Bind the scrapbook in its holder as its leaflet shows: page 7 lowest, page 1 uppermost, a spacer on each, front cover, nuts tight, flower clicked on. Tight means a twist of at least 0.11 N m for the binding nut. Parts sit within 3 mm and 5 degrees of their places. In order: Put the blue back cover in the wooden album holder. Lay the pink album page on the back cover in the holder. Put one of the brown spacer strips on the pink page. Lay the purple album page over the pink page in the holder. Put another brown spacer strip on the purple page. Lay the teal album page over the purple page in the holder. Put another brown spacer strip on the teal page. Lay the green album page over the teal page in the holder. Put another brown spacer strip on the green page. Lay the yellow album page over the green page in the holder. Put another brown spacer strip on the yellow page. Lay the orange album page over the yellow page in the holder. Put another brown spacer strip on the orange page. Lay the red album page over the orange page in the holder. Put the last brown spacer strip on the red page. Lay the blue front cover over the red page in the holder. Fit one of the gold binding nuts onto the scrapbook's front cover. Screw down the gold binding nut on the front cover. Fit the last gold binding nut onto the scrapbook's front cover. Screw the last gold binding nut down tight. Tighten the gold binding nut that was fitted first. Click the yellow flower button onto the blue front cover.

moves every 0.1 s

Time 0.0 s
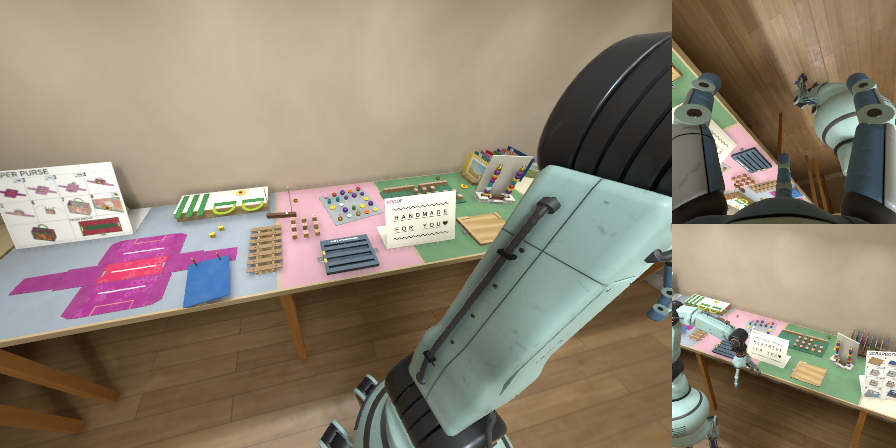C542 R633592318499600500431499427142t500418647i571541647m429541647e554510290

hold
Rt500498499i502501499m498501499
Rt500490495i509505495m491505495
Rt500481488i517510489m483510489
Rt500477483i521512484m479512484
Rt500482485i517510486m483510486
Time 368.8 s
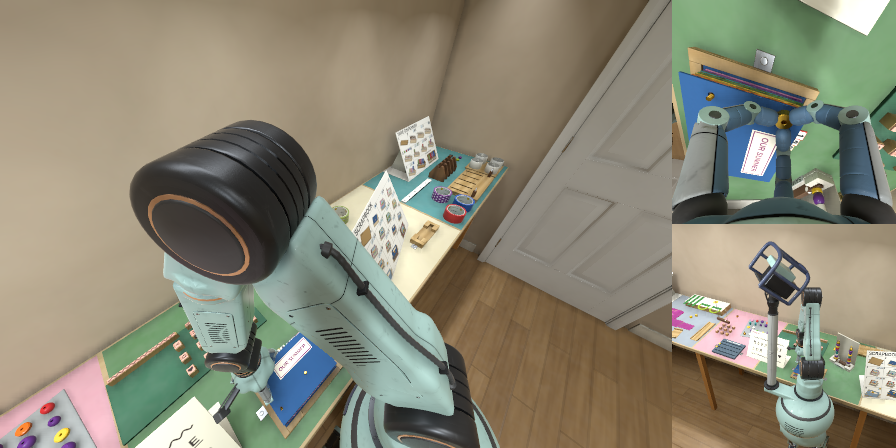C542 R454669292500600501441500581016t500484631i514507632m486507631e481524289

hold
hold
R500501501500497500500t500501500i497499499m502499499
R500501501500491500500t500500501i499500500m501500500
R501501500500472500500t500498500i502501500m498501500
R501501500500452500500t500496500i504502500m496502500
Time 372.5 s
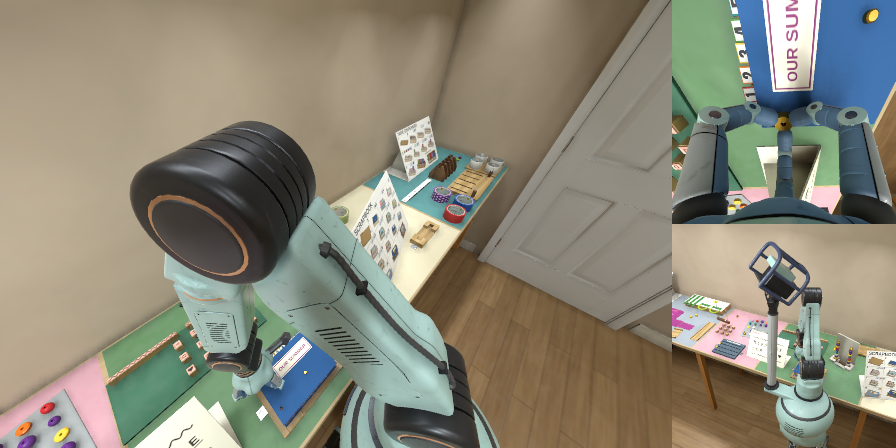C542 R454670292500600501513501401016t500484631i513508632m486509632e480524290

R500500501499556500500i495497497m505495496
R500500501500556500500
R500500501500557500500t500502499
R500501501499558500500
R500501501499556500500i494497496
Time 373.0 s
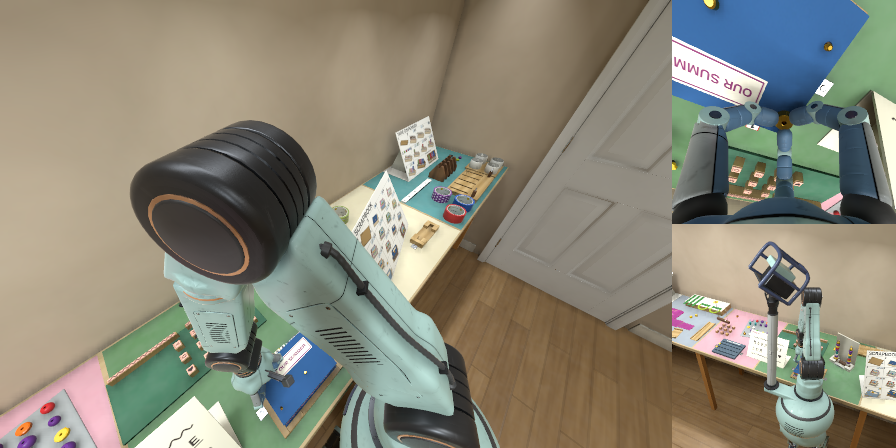C542 R453670292500600500420500440016t500484631i514507632m486509631e481524290

R500501501499557500500
R501501501499558500500m504496498
R501501501500557500500
R501501501500558500500i493498496
R501501500499557500500
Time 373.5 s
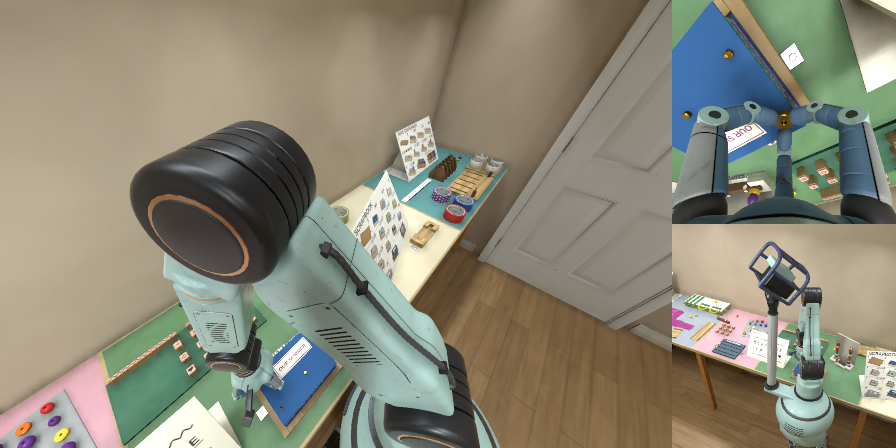C542 R453669292500600501405500531016t500484631i514507632m487508631e481524289

R501501500499553500500
R501501501500533500500
R501501500500511500500
R501501500
R501501501500500500500
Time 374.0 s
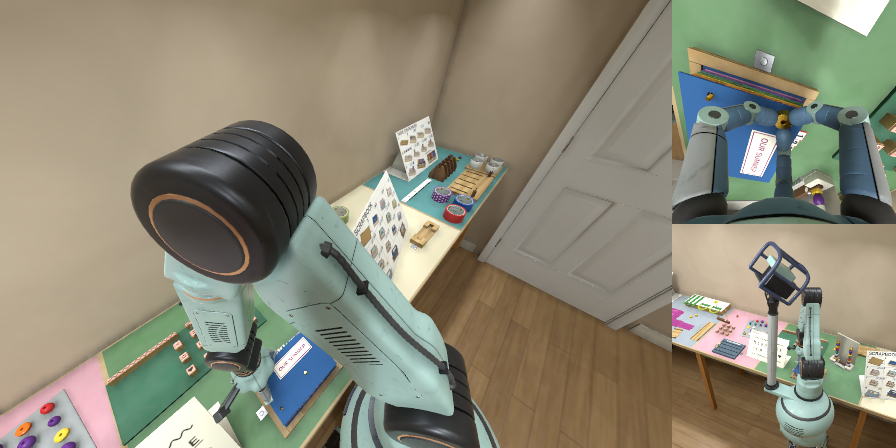C542 R453669292500600500441500581016t500484631i514507632m486508631e481524289

hold
R501501500
hold
hold
R501501500500496500500t500502499i495498497m503498498
R501501500500490500500t500501500i499499500m501499500
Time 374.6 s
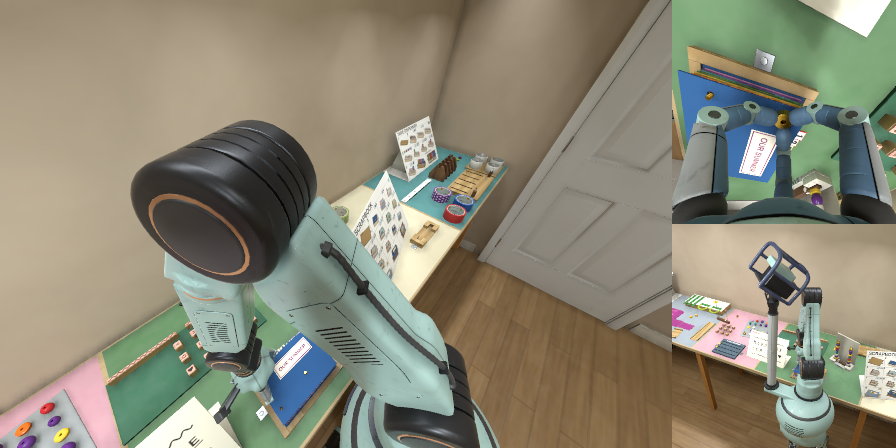C542 R453669292500600500438500579016t500484631i513507632m486507631e481524289

R501501500500472500500t500499500i501501500m499501500
R501501500500453499500t500496500i503502500m497502500
R501501500501444499500t500496500i504502500
R500501500501442500500m497502500
R500500500500443500500
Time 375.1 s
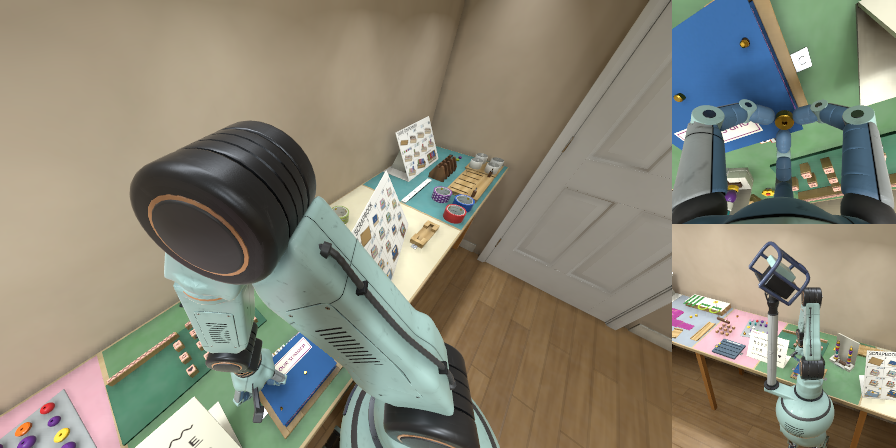C542 R454670292500600500400500501024t500480631i517510632m483509631e481524289

R500500500500443500500i501501500
R500500500500443500500t500499501i501501500m499501501
R500500500501443500500
R500500501501443500500m499501501
R500500500501444499500
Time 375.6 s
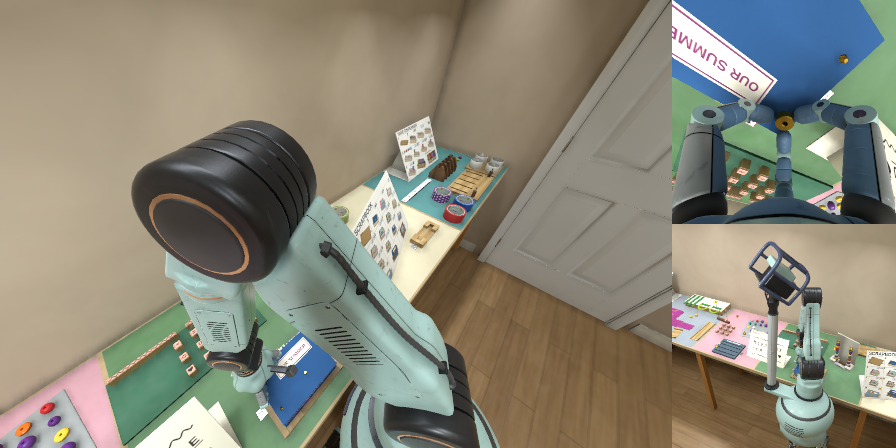C542 R454670292500600500451500413027t500479632i518511632m482510632e481524290

R500500500501443499500
R500500500500444500500
R500500500500443500500
R500500500501443500500
R500500500501442500500
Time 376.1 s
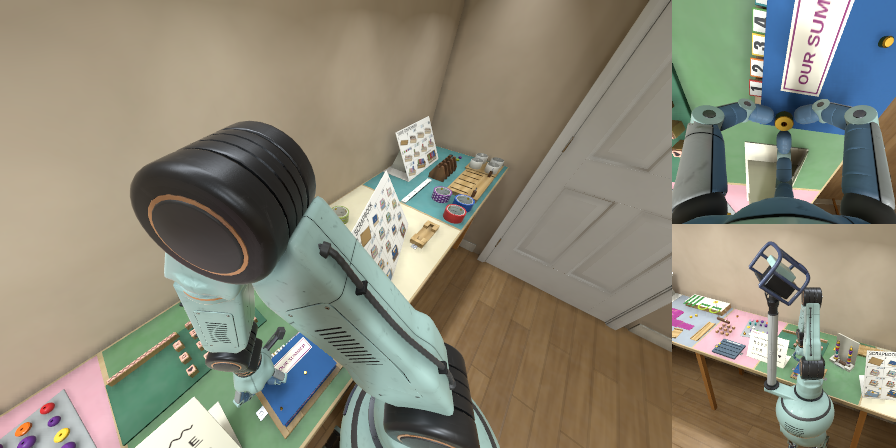C542 R454670292500600500553500415027t500478632i518511632m482511632e480524289

R500500500500444500500
R500500500500444500500
R500500500501446500500
R500500500501466500500
hold
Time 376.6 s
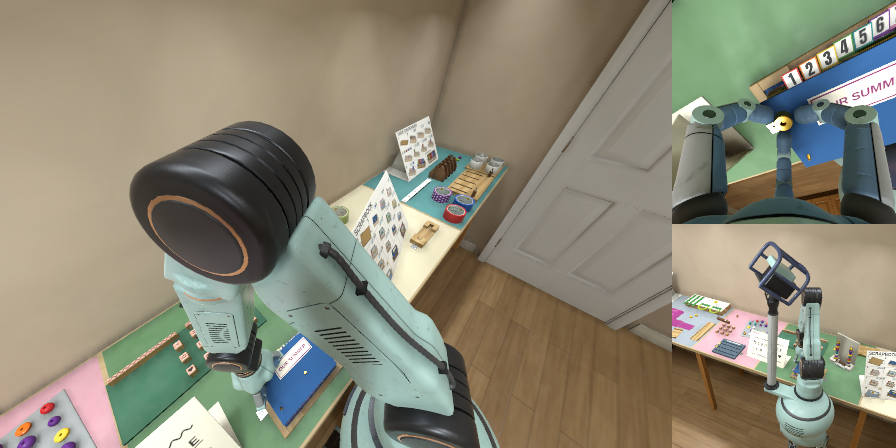C542 R454670292500600501598500481027t500478632i518511632m482511632e480524289

hold
R500500500500500500500
Rt500505500i496498500m504498500
R500500500500501500500
R500500500500502500500t500505500i496498500m504497500
R500500500499504500500t500499500i498499500m502499500
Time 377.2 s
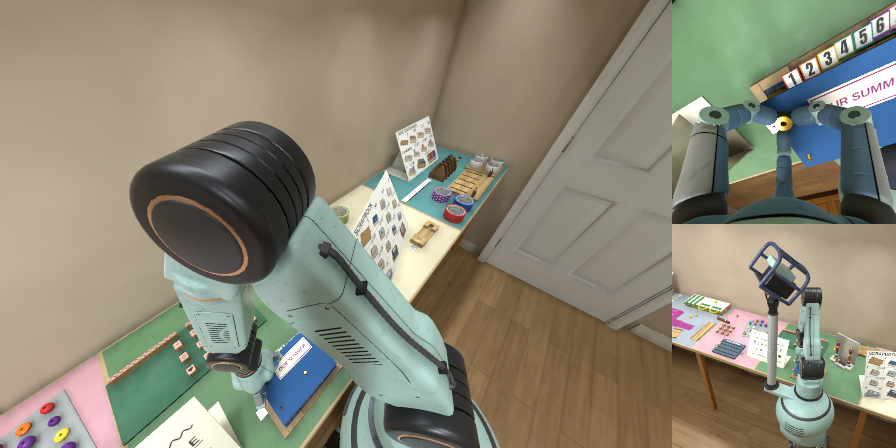C542 R454670292500600500598500479019t500483633i515509632m485509633e480524289

R500500500499510500500t500501499i498499499m502498498
R500500500500528500500t500503497i496497497m505497496
R500500500500546500500
R500500500500554500500t500504498i496498497m505496497
R500500501500556500500i495498498
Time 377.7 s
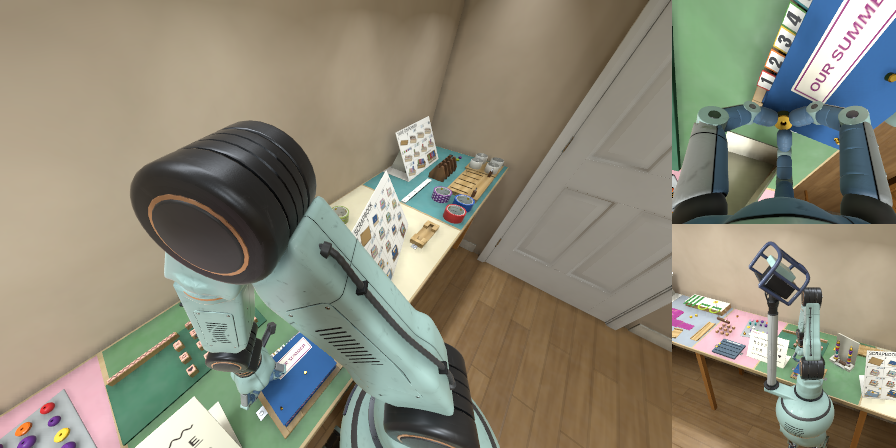C542 R454670292500600500569500428016t500484631i514507631m486509631e481524289

R500501501499556500500t500502500i497499499m503497499
R500501500499557500500m504496498
R500501500500556500500
R500501501500556500500m503496498
R500501501499557500500
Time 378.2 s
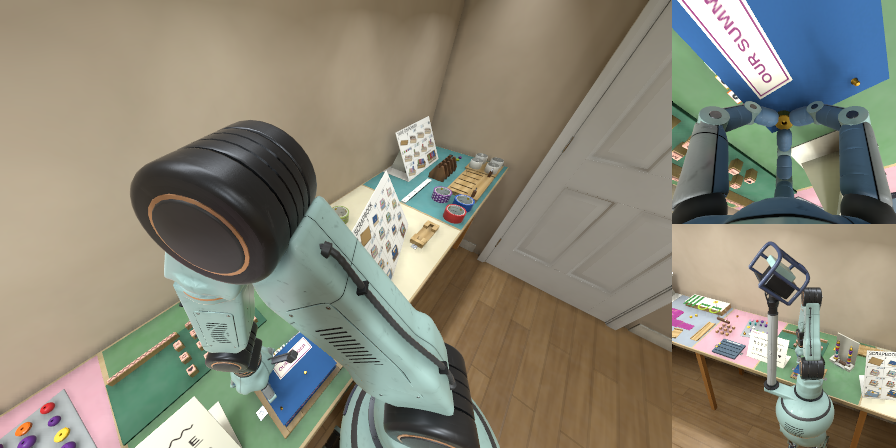C542 R454669292500600500462500407016t500484631i514508632m486508632e481524289

R500501501499557500500
R500501501500557500500m503497498
R500501500500557500500i496499498
R500501500499556500500
R501501500499556500500
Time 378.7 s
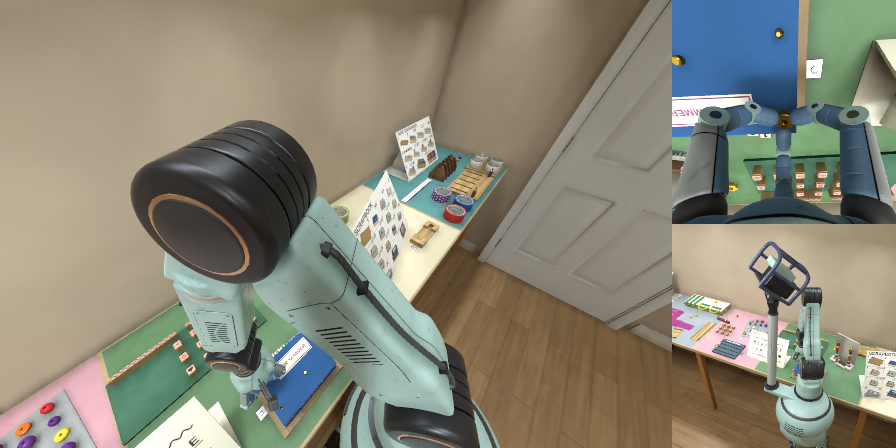C542 R453669292500600500401500488016t500484632i514508632m486507631e481524289

R501502501500557500500
R500502501500556500500m503498499
R500501500499557501500i495499498
R500501500499553501500m503499499
R500502501500532500500
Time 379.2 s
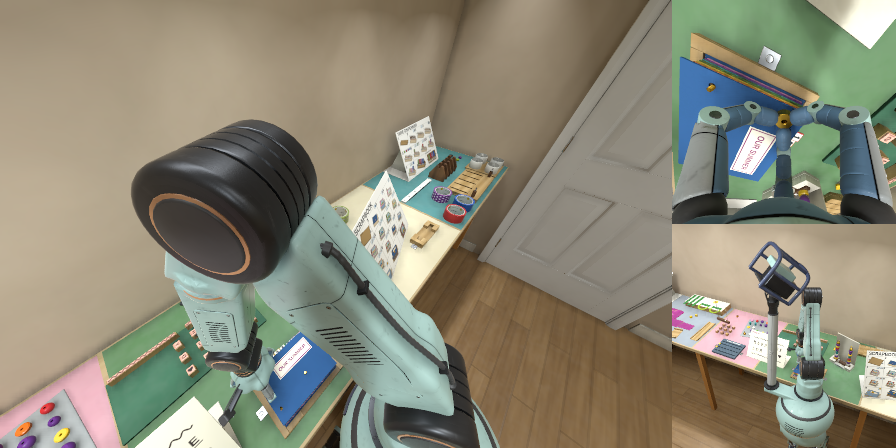C542 R453669292500600500435500576016t500484632i514508632m487507632e481524289

R500502501500511500500
R500501500500502500500
hold
hold
hold
R500502501500496500500i497499498m502499499
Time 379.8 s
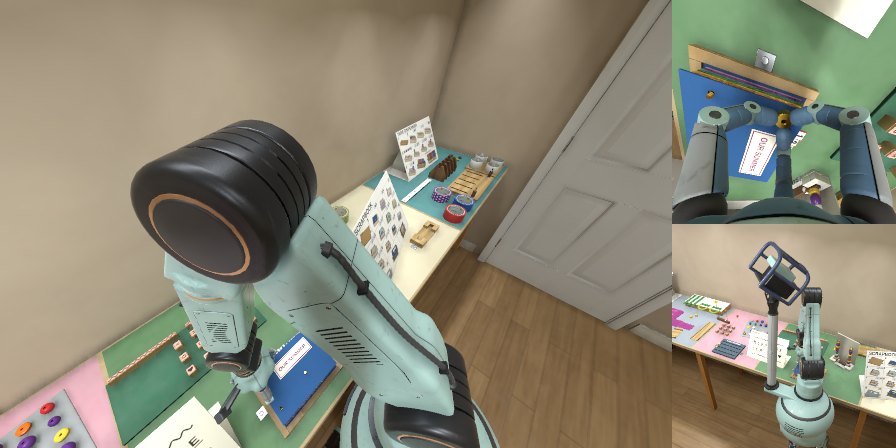C542 R453669292500600500439500579016t500484632i514508632m487507632e481524289

R500502500500490500500t500501500i499500500m501500500
R501501500500472499500t500499500i501501500m499501500
R501501501500453499500t500496500i503501500m497502500
R500502500500444500500t500495500i504501500
R500501500500442500500t500497500m497502500
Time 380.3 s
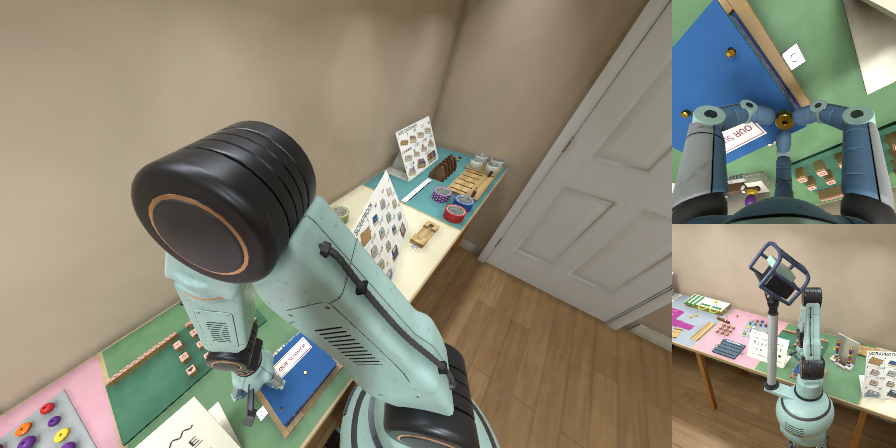C542 R454670292500600500402500519023t500480632i517510631m484509632e481524290

R500500500501444500500
R500500500501443500500i501501501m498501501
R500500500500443500500t500499501
R500500500500444500500m499501501
R499500500501443500500
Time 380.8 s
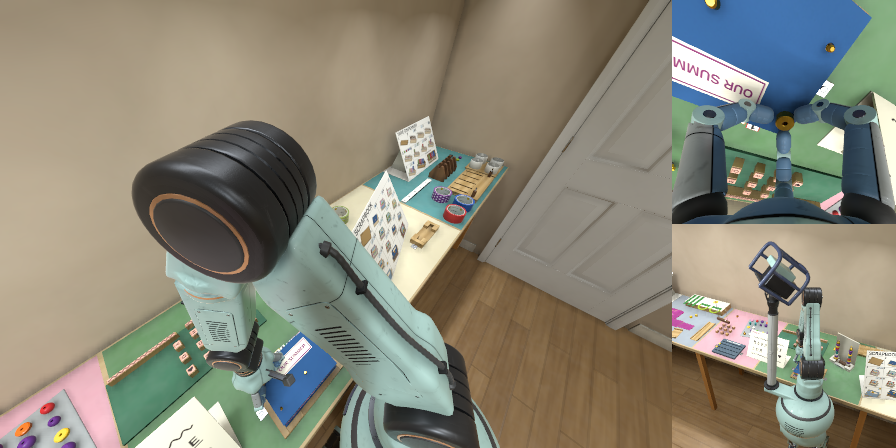C542 R454670292500600500427500431026t500479632i518510632m482510632e481524290

R500500500501443500500
R500500500501444500500
R500500500501444500500
R500500500501443499500
R500500500500443499500
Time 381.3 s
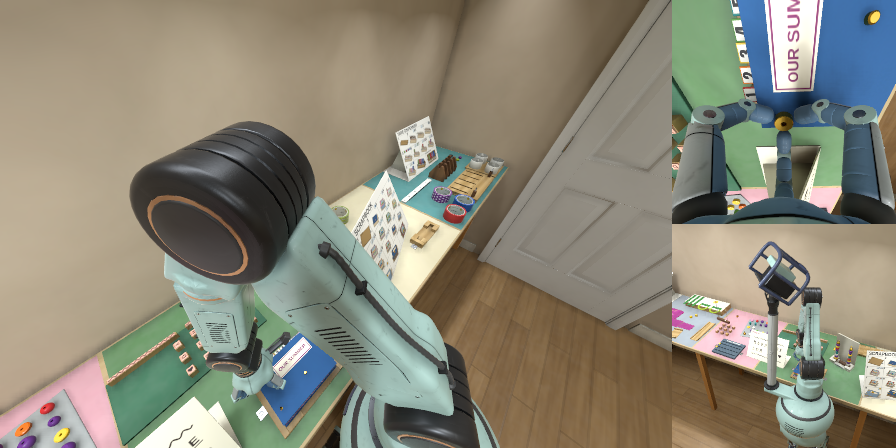C542 R454670292500600500534500406026t500479633i518510632m482511633e480525289

R500500500500443500500
R500500500500442500500
R500500500501443500500
R500500500501448500500
R500500500500467500500
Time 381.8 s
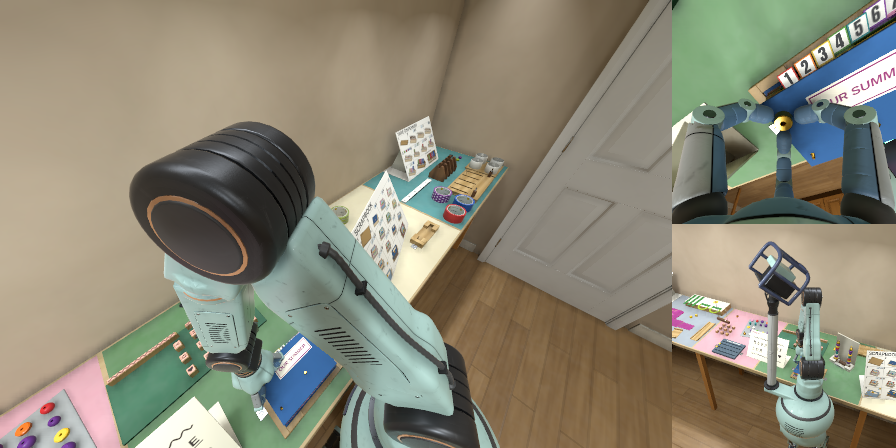C542 R454670292500600500596500472026t500479633i518510632m482511633e480525289

R500500500500488500500
R500500500500498500500
hold
hold
R500500500500501500500t500505500i496498500m504498500
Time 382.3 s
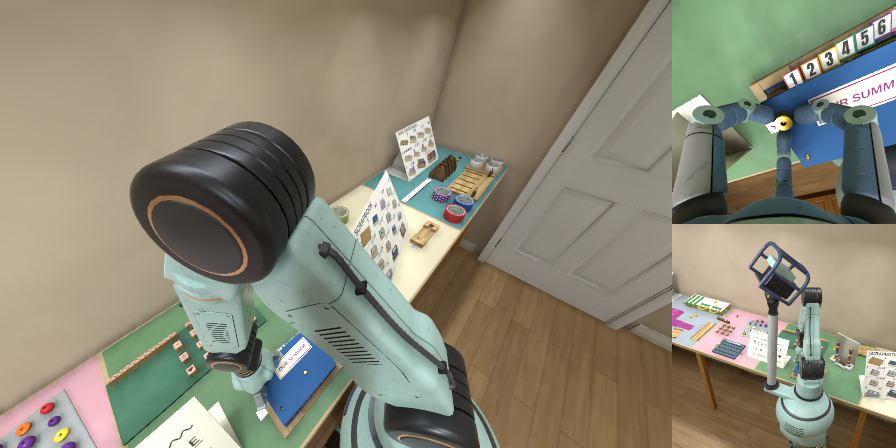C542 R454670292500600500598500482026t500479633i518510632m482511633e480525289

R500500500500502500500
R500500500500504500500t500505500i496498500m504497500
R500500500500510500500t500500499i499500500m501500500
R500500500500528500500t500501498i498499498m503498498
R500500500500546500500t500503497i495497496m505496496
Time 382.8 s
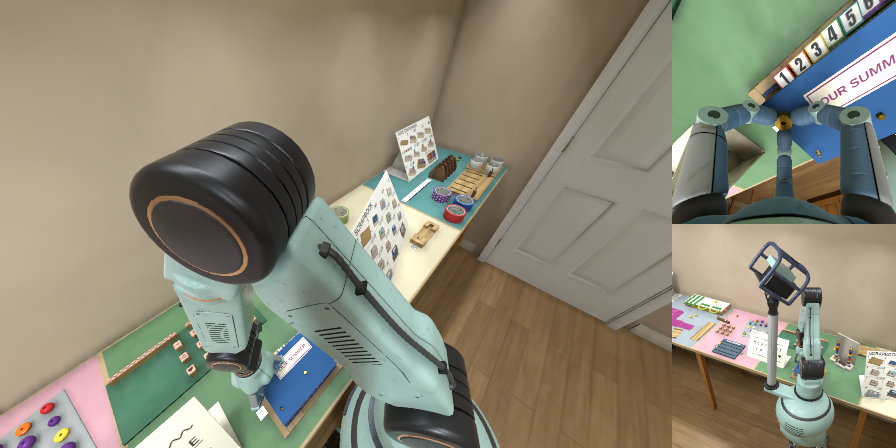C542 R454670292500600500592500461019t500482632i515509632m485509633e480525289

R500500501499554500500
R500500501499556500500t500504499m505496497
R500500500500556500500i496498499m505496497
R500501500500557500500
R500501500500557500500
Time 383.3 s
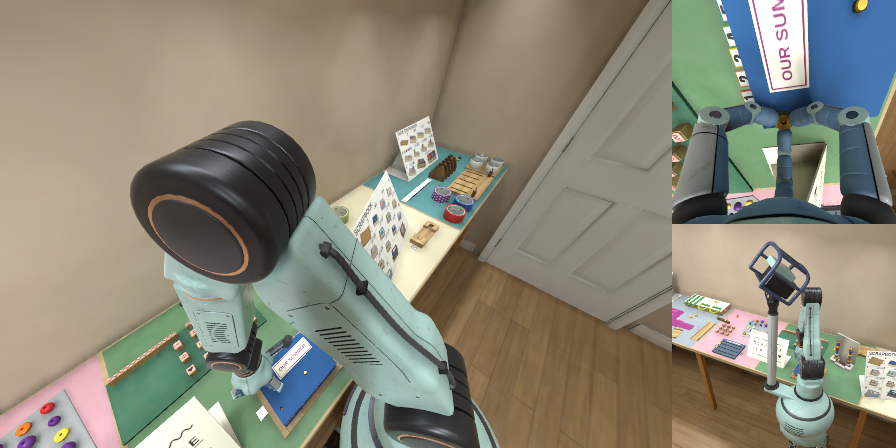C542 R454670292500600500503500400016t500484632i513508631m486509632e480524289

R500501501500557500500m505495496
R500501501499557500500
R500501501499556501500
R500501501500557500500
R500501501500558500500
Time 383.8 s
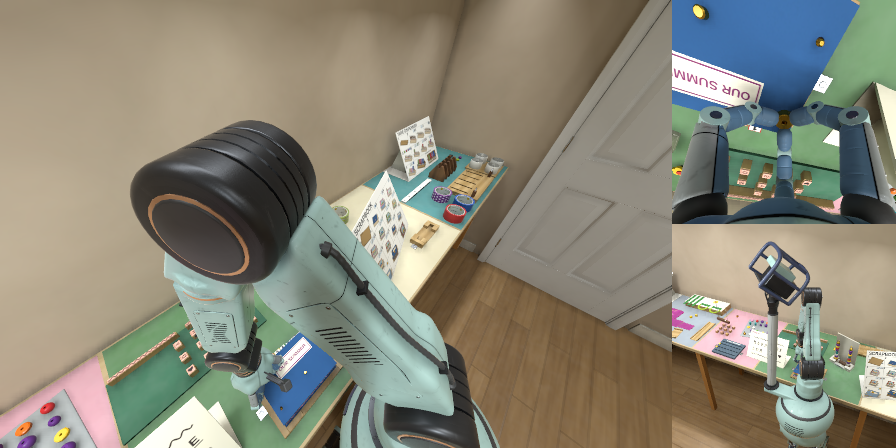C542 R453669292500600501414501448016t500485632i514508632m486509632e481524289

R500502501499557500500i495497497
R500502501499557500500i495498497
R501501501499557500500
R501501500500557500500m504496497
R501502500500557500500
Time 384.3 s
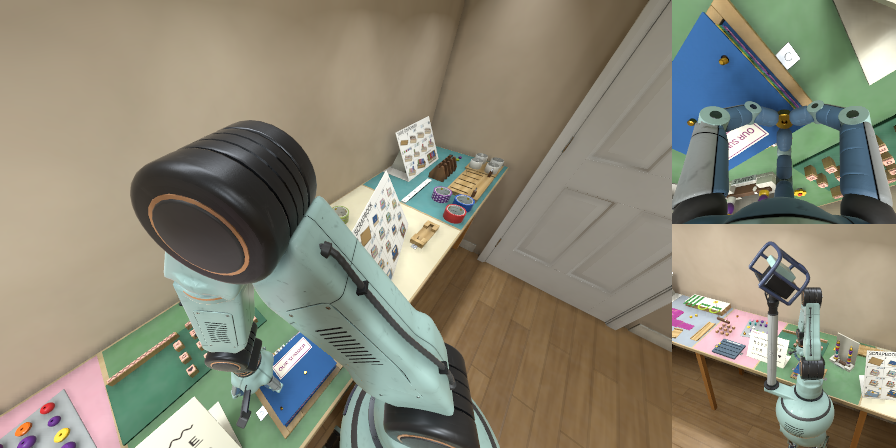C542 R454669292500600500408500540016t500484632i514507632m487508631e481524289

R500501501500553500500
R500501501500533500500
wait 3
R500500500500500500500
hold
hold
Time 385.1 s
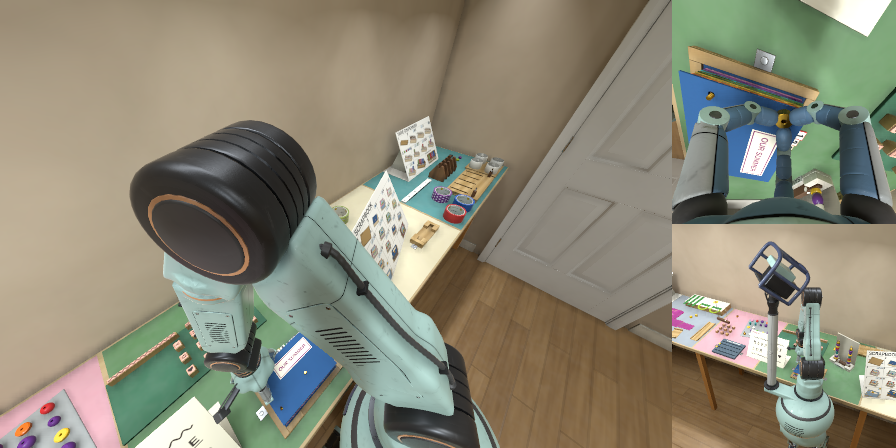C542 R453669292501600501440500580016t500484632i514507632m487508631e481524289

hold
R500501500500497500500t500502499i496499498m503498499
R501502500500491500500t500501500i499500500m501500500
R501502501500472500500t500498500i502501500m499501500
R501502501500453500500t500496500i504501500m497502500
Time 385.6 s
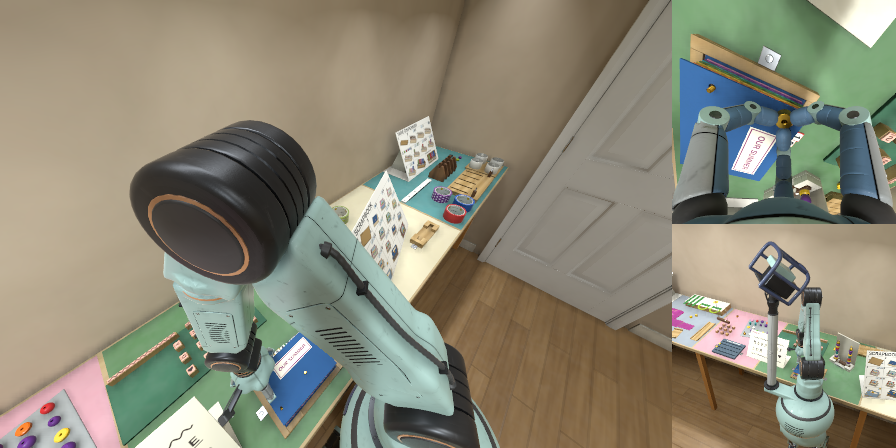C542 R453669292500600501432500573016t500484632i514508632m486507631e481524289

R500502500500444500500t500496500i504501500m496502500
R500500500500443500500
R500500500500443500500t500498500
R500500500501444500500i501501501m499501501
R499500500501443500500t500499501m499501501
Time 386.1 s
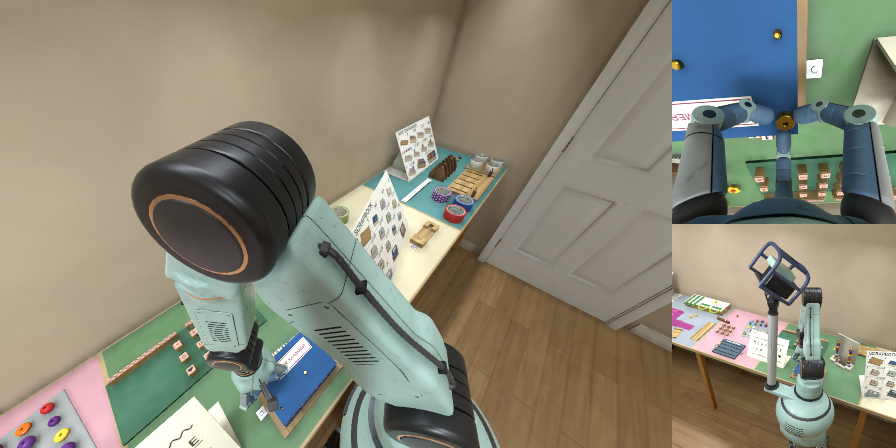C542 R454670292500600500405500469025t500479632i518509632m483510632e480525290

R499500500501443500500
R500500500501443500500i500501500
R500500500500443499500i500501500
R500500500500444499500
R500500500501443500500
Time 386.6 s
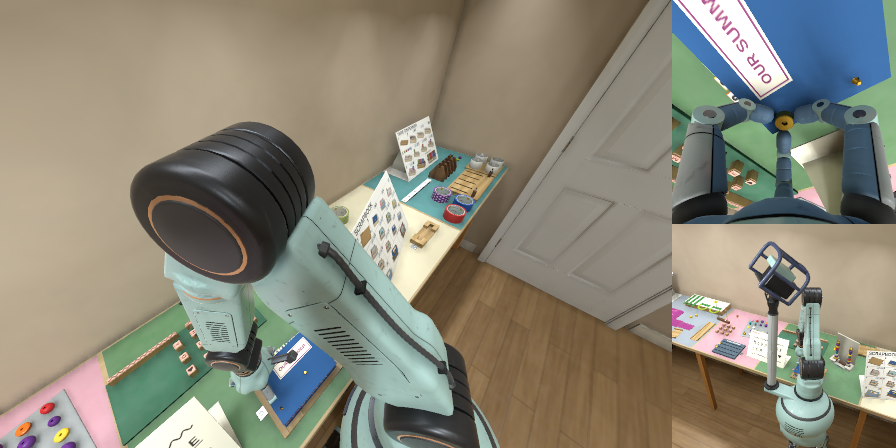C542 R453670292500600500481500402026t500479633i518511632m482510632e480525290

R501500500501443500500
R500500500500444500500
R500500500500444500500
R500500500501443500500
R500500500501443500500
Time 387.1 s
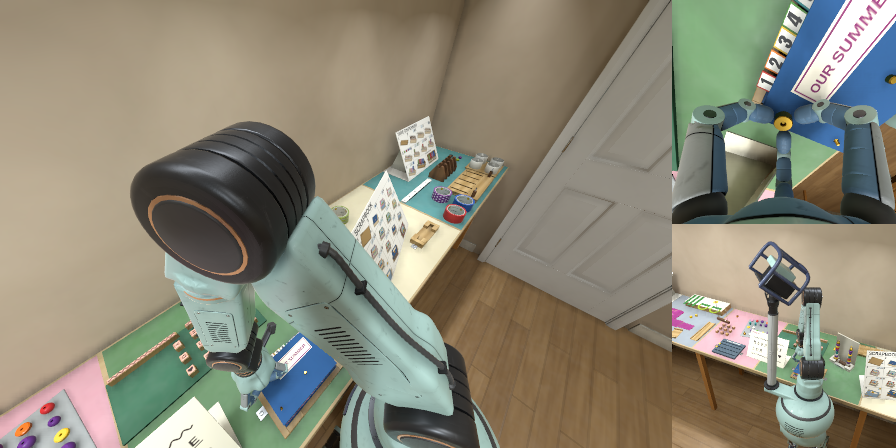C542 R454670292500600500570500428026t500479633i518511632m482510632e480525289

R500500500500447500500
R500500500500467500500
R500499500500488500500
hold
R500500500
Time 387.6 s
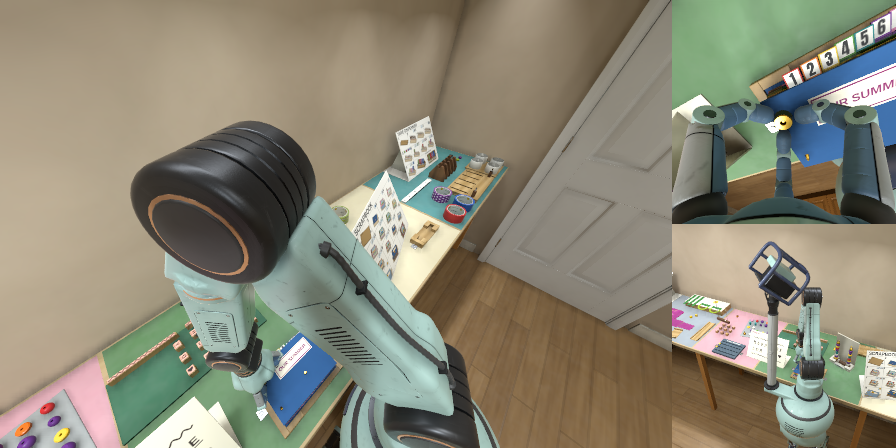C542 R454670292500600500598500482026t500479633i518511632m482510632e480524290

hold
hold
hold
R500501500
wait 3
Rt500505500i496498500m504498500
R500500500500501500500
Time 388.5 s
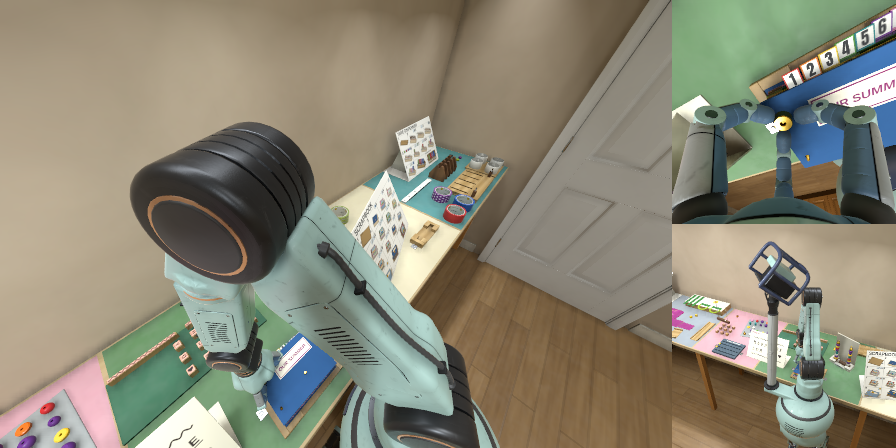C542 R454670292500600500598500482022t500481633i517510632m483509632e480525290

Rt500505500i496498500m504498500
Rt500499499i496497500m504498500
Ri496497500m499500500
R500500501500501500500t500503498i497498498m504498498
Rt500511494i489494491m512493491
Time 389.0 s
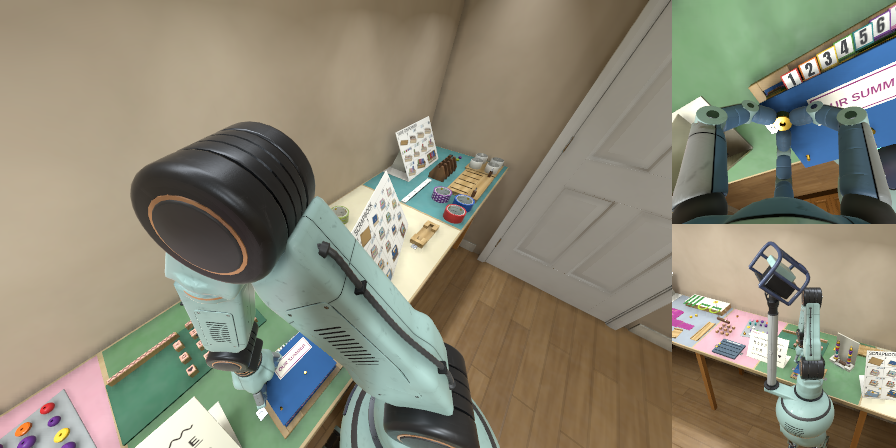C542 R454670292500600500598500480017t500483632i513508632m485508633e480525290

R499500500500501500500i488493490m514492490
R500500500500503500500t500510494i487492490m515491489
R500500500500507500500t500511493i486492489m516491487
R500500500500511500500
R500500500500516500500m515491488
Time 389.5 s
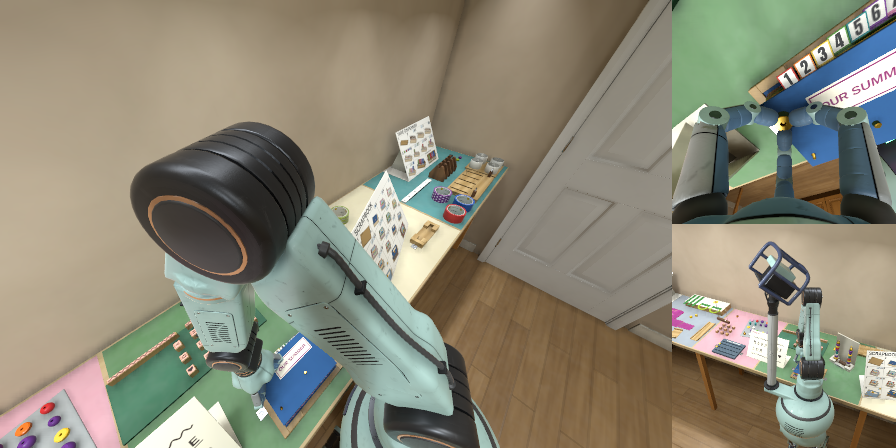C542 R454670292500600500595500467015t500484632i513507632m486509632e480525290

R500500500500526500500
R500500500500536500500
R500500500499540500500m516490487
R500500500499541500500t500513491i483491486m518489484
R500500500500541500500t500515490i481490484m520488482
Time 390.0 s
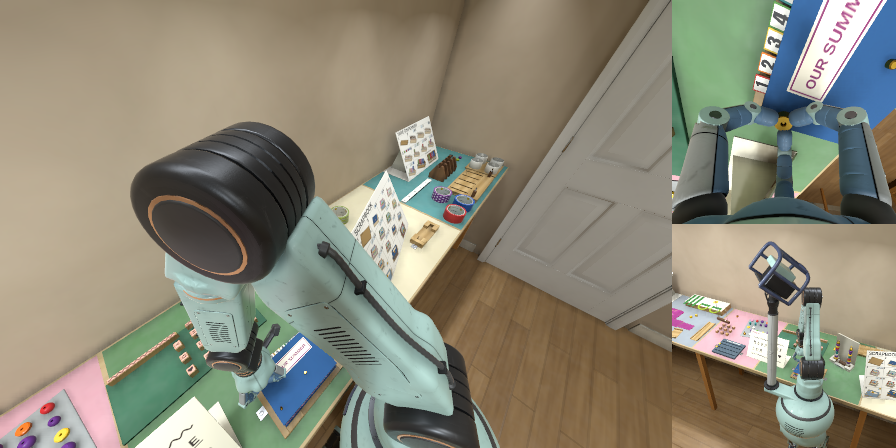C542 R454670292500600500553500415015t500484632i513508632m486509632e480525290

R500500500500541500500t500515489i480489483m521487481
R500500500500541500500
R500500501499542500500
R500500501499542500500
R500500501500541500500
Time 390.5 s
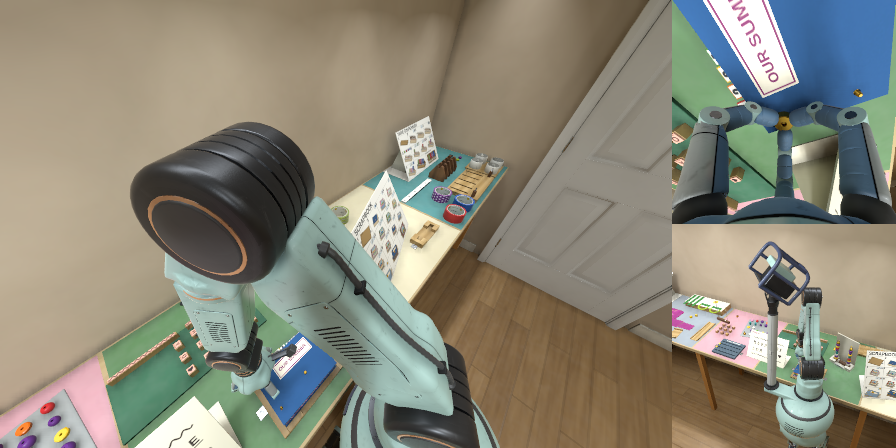C542 R454670292500600500487500401015t500485632i513508632m486509632e480525290

R500500501500541500500
R500500501500541500500
R500500501500542501500
R500500501499541501500
R500500501499541500500
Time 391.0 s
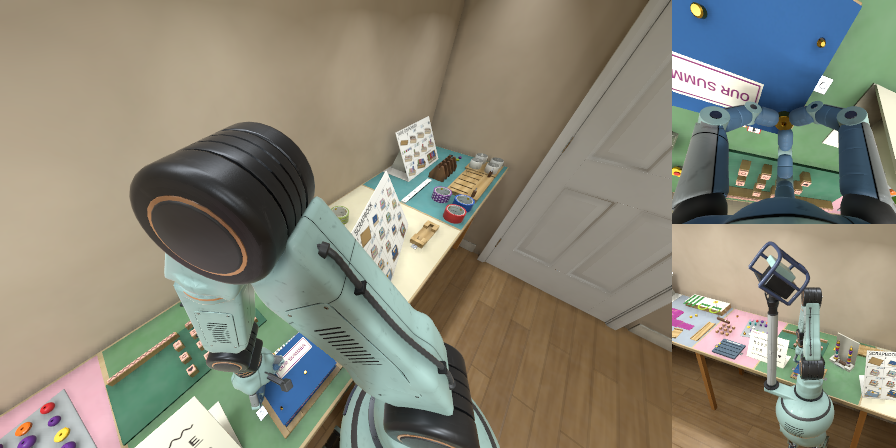C542 R454670292500600500417500445015t500485632i514507632m487510632e480525290

R500500501500541500500
R500500501500541500500
R500500501500541500500i479491483
R500500501500541500500
R500500501500541501500
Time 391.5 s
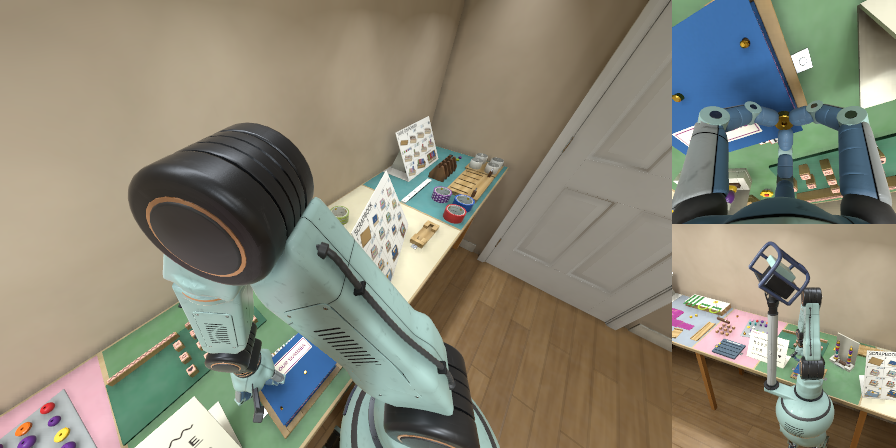C542 R453670292501600500402500518015t500485632i514507632m487510632e480525290

R500500501499542501500
R500500501499541500500
R500500501500541500500
R500500501500539500500
R501500501500524500500
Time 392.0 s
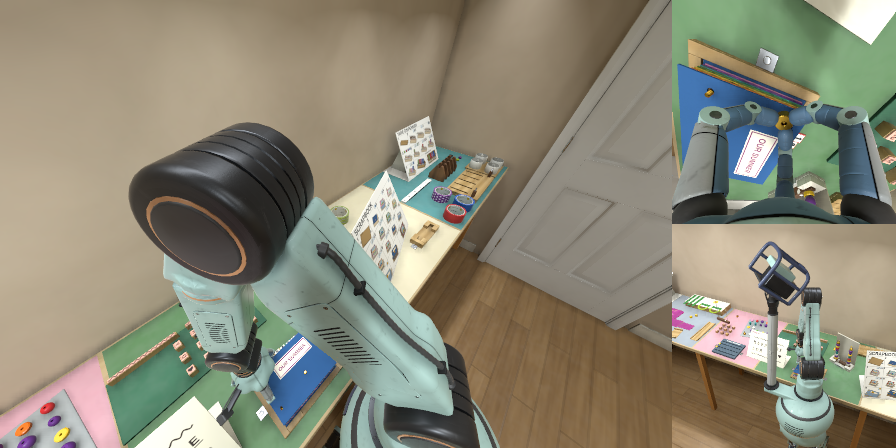C542 R453670292500600500438500579015t500484632i514507632m487509632e480525290

R501500501500509500500i478492483m520485480
hold
hold
R500500500500500500500
hold
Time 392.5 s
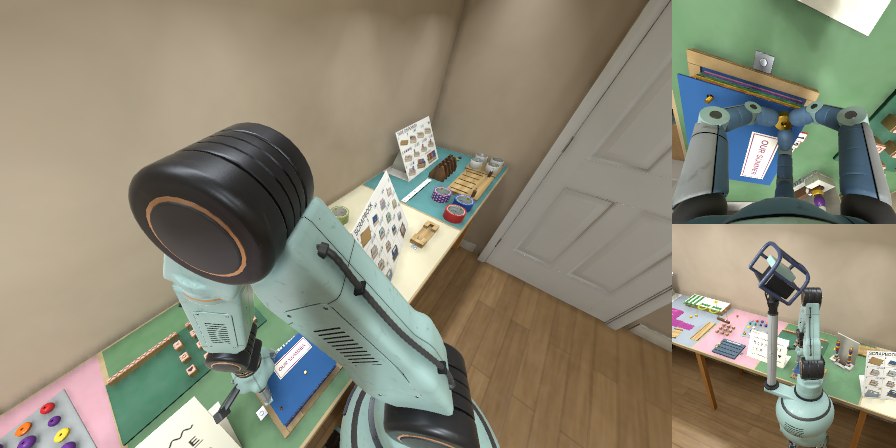C542 R453670292500600500441500581015t500485632i513507632m487509632e480525290

hold
hold
R501500501500499500500t500509494i486495491m513490489
Rt500502499i497499499m503498499
R501500501500499500500t500498500i501501500m499501500
R501500501500498500500t500496500i503502500m497502500
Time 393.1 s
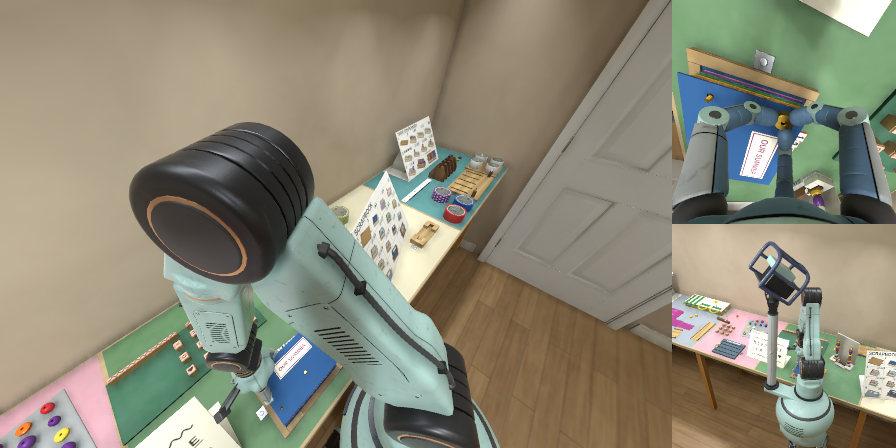C542 R453670292500600500440500580017t500483632i514508633m486510633e480525290

R500500501500496500500t500495500i504502500m496502500
R500500500500491500500
R500500500500472500500t500499500i502501500
R500500500500454500500m498500500
R500500500501445500500t500500501
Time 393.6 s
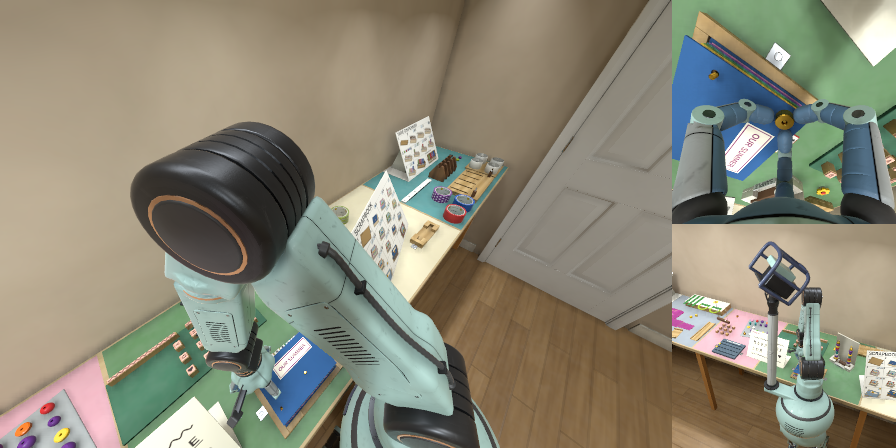C542 R454670292500600500413500550026t500479632i518510632m482511633e480525290

R500500500501444500500
R500500500500442500500
R500500500500443500500
R500500500501443500500
R499500500501444500500
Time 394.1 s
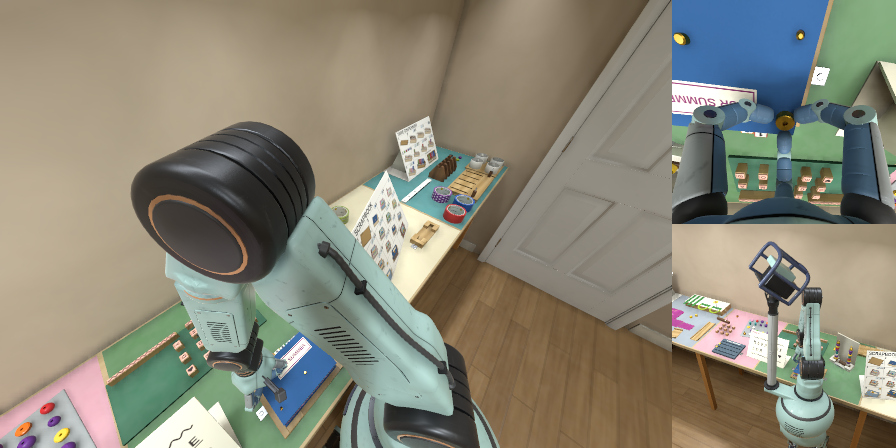C542 R454670292500600500414500449027t500479633i518510632m481511633e480525290

R499500500501443499500
R500500500501444499500
R500500500500444500500
R500500500500443500500
R500500500501443500500
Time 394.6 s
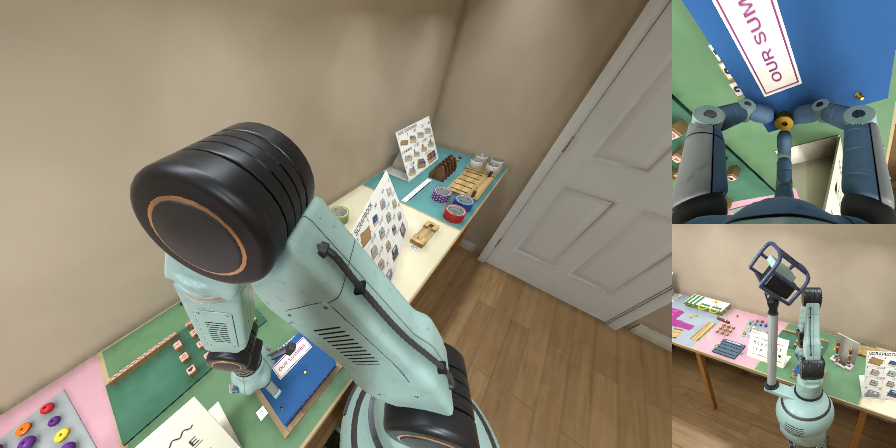C542 R453670292500600500502500400027t500479633i518510632m481511633e480525290

R500500500501443500500
R500500500500444500500
R500500500500443500500
R500500500501444500500
R500500500501447500500
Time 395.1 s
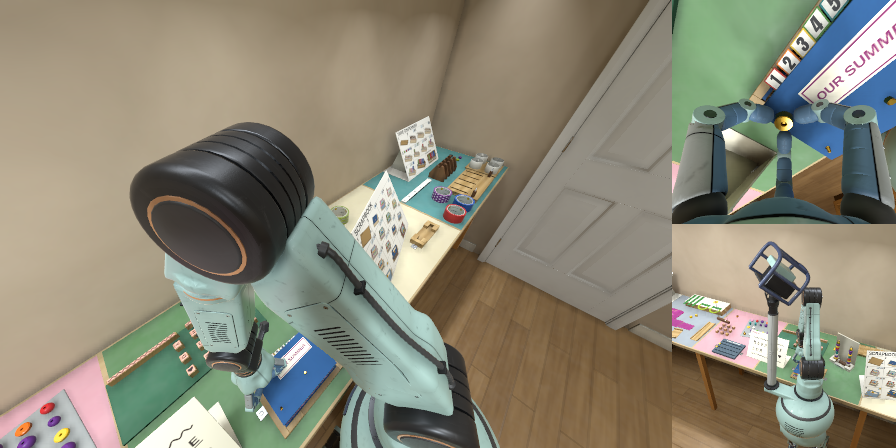C542 R453670292500600500588500453027t500479633i518510632m481511633e480525290

R500500500500467500500
R500500501500488500500
R500500501500498500500
hold
hold
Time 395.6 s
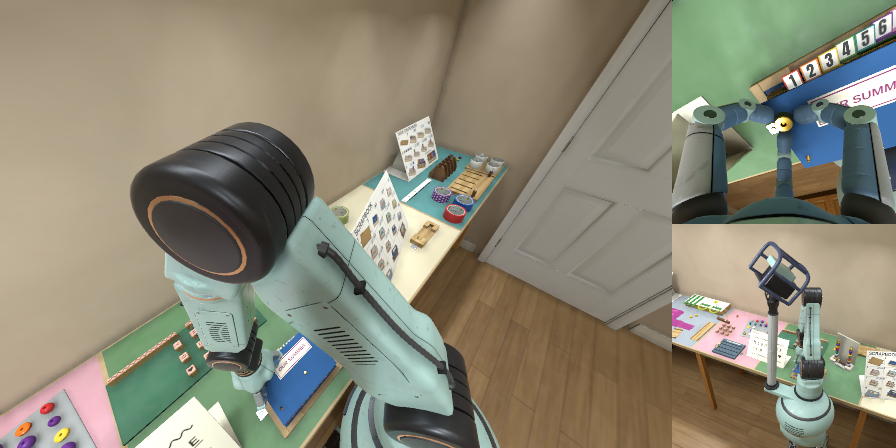C542 R453670292500600500598500481027t500479633i518510632m481511633e480525290

Rt500505500i496498500m504497500
hold
Rt500505500i496498500m505497500
R500500500500501500500t500501500i496498500m501500500
Rt500499499i496498500m500500499
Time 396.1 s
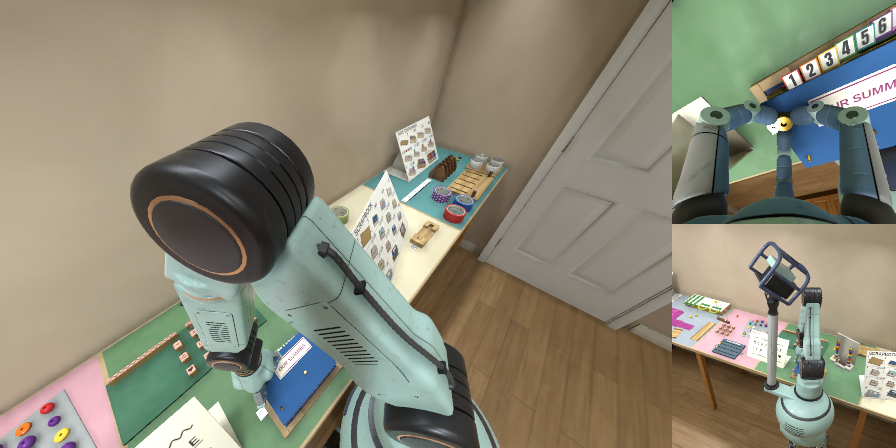C542 R453670292500600500598500480018t500483633i514508633m484509634e480525290

Rt500503497i496498497m506496496
R500500500500501500500t500510494i489494491m514491490
R500500499500502500500t500513492i486492487m518490487
R500500500500504500500t500511493i486492489m516490488
R500500500500506500500
